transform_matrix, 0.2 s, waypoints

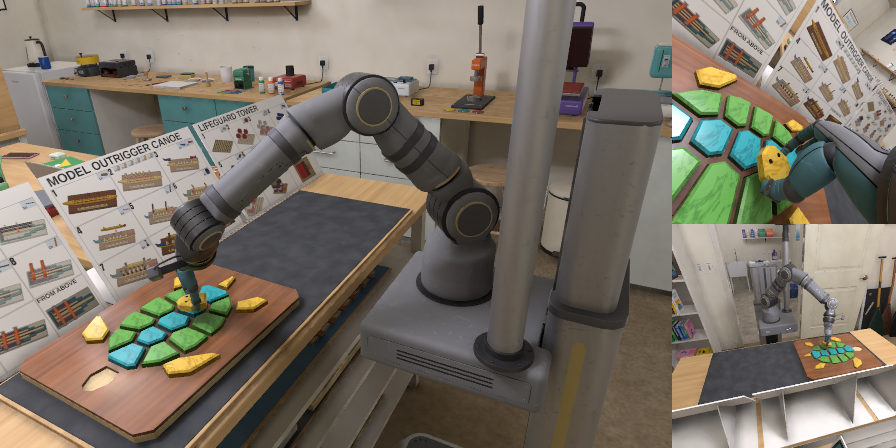R 471 271 83, -1 -1 -100, 86 -51 0, 24, tips 13 14 104, 13 63 105, 6 38 53. Base. Camera -137 804 589, 44 -78 -44, -88 -47 -4
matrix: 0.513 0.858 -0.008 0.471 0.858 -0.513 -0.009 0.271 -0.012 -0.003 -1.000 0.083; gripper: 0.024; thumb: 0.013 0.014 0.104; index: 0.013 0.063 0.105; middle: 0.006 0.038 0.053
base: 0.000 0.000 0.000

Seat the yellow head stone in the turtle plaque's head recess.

matrix: -0.223 0.975 0.004 0.506 0.975 0.223 0.000 0.441 -0.001 0.004 -1.000 0.079; gripper: 0.009; thumb: 0.014 0.027 0.102; index: 0.014 0.049 0.102
base: 0.000 -0.001 0.000
